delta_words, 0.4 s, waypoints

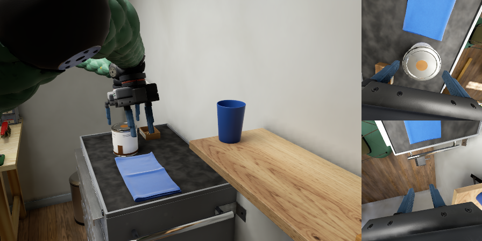R -106 297 780, 16 96 -23, 91 -5 42, 39. L -244 421 1235, 0 100 1, -92 0 -40, 110. Camera 1529, 0 33 95, 100 1 0

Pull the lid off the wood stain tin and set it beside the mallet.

R right 0 L right 1 down 19 open 1
